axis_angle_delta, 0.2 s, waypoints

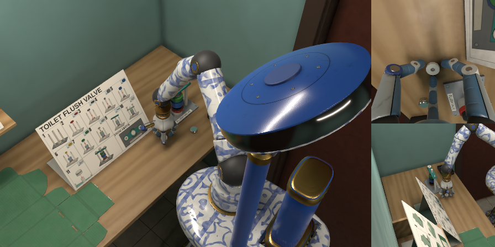R 477 -150 15, 0 0 -100, 61 -80 0, 40, tips 0 -28 146, 24 14 147, -24 14 147. Base. Camera -244 680 1472, 37 -50 -78, -80 -59 0

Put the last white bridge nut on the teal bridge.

position: 0.0 0.0 0.0; rotation: -0.51 -0.86 0.09 0.1; gripper: 3.6; thumb: 0.0 0.2 0.1; index: -0.3 -0.1 0.0; middle: 0.3 -0.2 0.0
